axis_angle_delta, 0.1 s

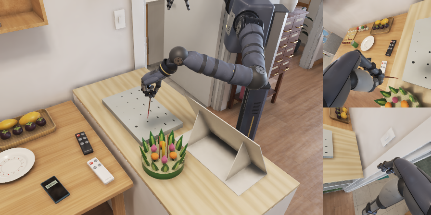R 401 -180 455, 0 0 -100, 100 0 0, 96, tips 15 -12 123, 21 106 124, 4 106 125, -13 107 122, -28 104 102. L 500 536 311, 1 1 -100, -99 12 -1, 0, tips 15 -42 124, 23 -49 125, 6 -51 125, -10 -40 65, -22 -39 58. Base. Camera 412 1485 959, 4 -80 -60, -100 -6 2

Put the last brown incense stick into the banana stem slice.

right position: 0.1 0.0 0.0; rotation: -0.88 -0.42 -0.22 0.1; thumb: 0.0 0.0 0.0
left position: -3.2 4.0 0.8; rotation: -0.02 0.24 -0.97 2.1; gripper: 0.0; thumb: 0.0 0.0 0.1; index: 0.0 0.0 0.0; middle: 0.0 0.0 0.0; ring: 0.0 0.0 0.1; little: 0.1 0.0 0.0
base: 0.0 0.0 0.0
